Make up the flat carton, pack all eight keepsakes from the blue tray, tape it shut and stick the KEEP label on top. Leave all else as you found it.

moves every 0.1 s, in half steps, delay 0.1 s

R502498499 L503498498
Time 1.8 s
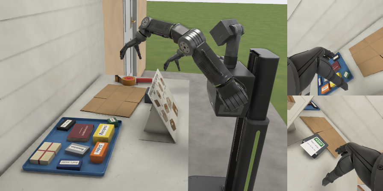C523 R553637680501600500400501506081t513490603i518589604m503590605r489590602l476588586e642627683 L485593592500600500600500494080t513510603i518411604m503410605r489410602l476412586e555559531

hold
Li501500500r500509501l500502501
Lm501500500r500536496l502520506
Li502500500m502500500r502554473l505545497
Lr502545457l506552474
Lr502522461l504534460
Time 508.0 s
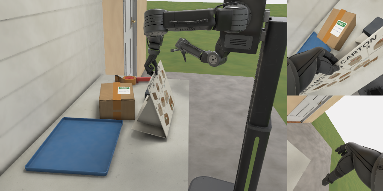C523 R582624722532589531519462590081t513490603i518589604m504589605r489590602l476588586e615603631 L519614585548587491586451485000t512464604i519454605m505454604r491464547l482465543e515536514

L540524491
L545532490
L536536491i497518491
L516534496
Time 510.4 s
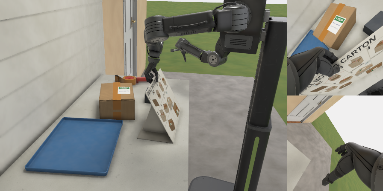C523 R582624722532589531519462590081t513490603i518589604m504589605r489590602l476588586e615603631 L519625585548587491586451485008t512469604i522449606m505448605r491464547l482465543e516543515

Lt501504500i498498500m500499500r500501506l501501505
Lm500503501
Lt500503500i499500500m500502500r500501504l501501503
L496486501t500508500i500493500m500494500r500500502e498486501
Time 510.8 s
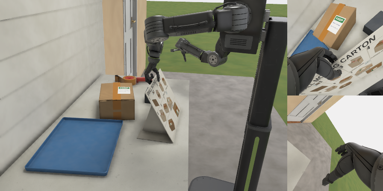C523 R582624722532589531519462590081t513490603i518589604m504589605r489590602l476588586e615603631 L519625585548587491586451485022t513477604i520443605m505442605r491466554l482467548e516543515

L484464502t500509500i500492500m500492500r500500501l500500501
L475432503r500500501
L472400503t500501500i500500501m501500500e495442489
L496394484499500488500t500505500i500496500m500496500e494430475
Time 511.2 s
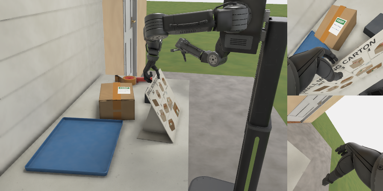C523 R582625722532589531519462590081t513490603i518589604m504589605r489590602l476588586e615603631 L516618585548587491586451485038t513486604i520435605m505435605r492466555l482467550e515537515

Re495498504 L532408452496500471500t500510501i500491500m500491500e498428460
L567436425492500454500t500511501i500489500m500489500e501446440
L587456408491500443500t500508500i500492500e504460438
L595470402490500438500e506484434
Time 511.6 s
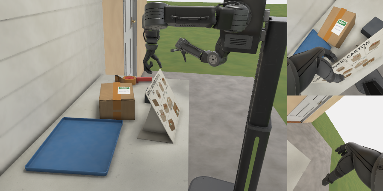C523 R582625722532589531519462590081t513490603i518589604m504589605r489590602l476588586e615603631 L522604578561578489577438487056t513495605i520426606m505426605r492466556l482467550e515527506

L596476401489500437500e509498427
L586482411491500443500e509498441
L571486427490500453500e508500457
L548490450494500467500
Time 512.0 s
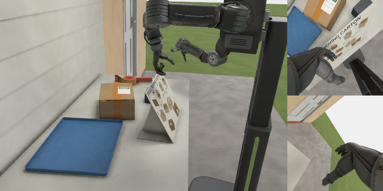C523 R582624722532589531519462590081t513490603i518589604m504589605r489590602l476588586e615603631 L536600564581557486556417490060t513497604i520424606m505424605r492466556l482467550e516526497

L527494473
hold
hold
hold
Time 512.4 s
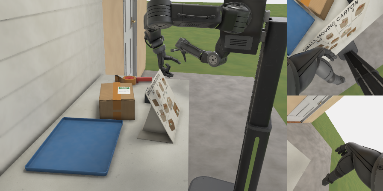C523 R582624722532589531519462590081t513490603i518589604m504589605r489590602l476588586e615603631 L542598558588544485544410493060t513497604i520424606m505424605r492466556l482467550e517526493

hold
hold
hold
hold
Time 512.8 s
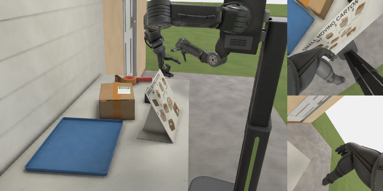C523 R582624722532589531519462590081t513490603i518589604m504589605r489590602l476588586e615603631 L542598558589544485543410493060t513497604i520424606m505424605r492466556l482467550e517526493

hold
hold
hold
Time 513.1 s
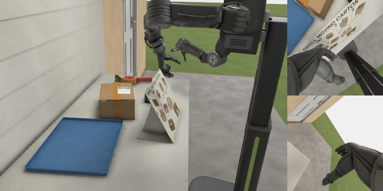C523 R582624722532589531519462590081t513490603i518589604m504589605r489590602l476588586e615603631 L542598558589544485543410493060t513497604i520424606m505424605r492466556l482467550e517526493

hold
hold
hold
hold
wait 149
done
